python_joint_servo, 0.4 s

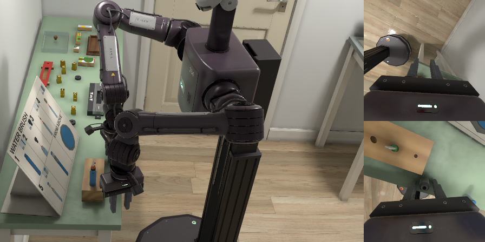R joints 103 17 -128 113 -54 -2 -13, 366 -63 24, 0 0 -100, 26 -97 0, 42. L joints -22 124 19 115 -70 25 51, 417 367 221, 0 0 -100, 98 18 0, 30. Torso joints 745. Base. Camera 645 1352 1298, -28 -75 -60, -96 26 12
right.servo_j([1.789, 0.290, -2.231, 1.979, -0.943, -0.030, -0.220])
right.gripper.move(0.042)
left.servo_j([-0.376, 2.157, 0.323, 1.999, -1.224, 0.437, 0.890])
left.gripper.move(0.030)
torso.move(0.745)
base.move(0.000, 0.000, 0.000)

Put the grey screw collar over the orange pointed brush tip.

right.servo_j([1.789, 0.294, -2.232, 1.978, -0.939, -0.028, -0.226])
right.gripper.move(0.002)
